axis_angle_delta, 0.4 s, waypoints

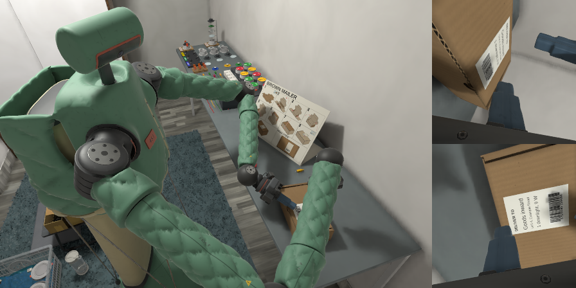R 774 -87 137, 8 2 -100, -99 -14 -8, 0. L 664 -97 110, 81 -50 -31, 27 -17 95, 0. Base. Camera 424 -737 989, -5 76 -65, 100 2 -5

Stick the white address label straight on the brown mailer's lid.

right position: -2.0 -5.8 3.3; rotation: 0.61 0.58 -0.54 0.1; gripper: 5.2
left position: -1.8 6.0 3.5; gripper: 5.0
base: 0.0 0.0 0.0
